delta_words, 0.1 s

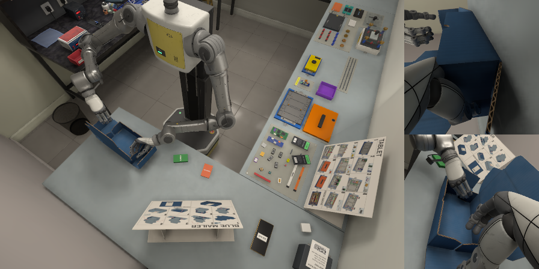R -550 954 642, 3 99 -11, 56 -11 -82, 58, tips 11 3 134, 24 76 135, 6 76 135, -11 77 131. L -380 1057 450, -52 52 -68, 84 15 -53, 0, tips 17 -42 134, 24 -54 135, 5 -57 135, -12 -60 131. Base. Camera 1092, 0 87 49, 100 0 0

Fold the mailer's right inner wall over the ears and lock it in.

R left 33 down 1 away 9 tipnear 4 ccw 6 tipright 3 close 10t502511500i500500500m500500500r500500500 L right 1 down 11 near 1 tipnear 1 tipleft 1t503470486i497515493m500510495r500503499 B500500500
